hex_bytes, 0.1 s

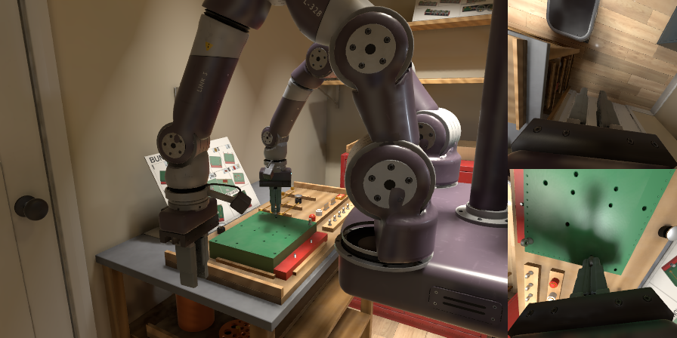R 58 395 1085, 0 100 0, -99 0 10, 5. L -107 315 553, 0 100 0, -44 0 -90, 20. Base. Camera 494, -1 24 97, 100 3 0

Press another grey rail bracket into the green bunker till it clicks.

8027FD8148028018C5FFF800800800800800800C84800800800
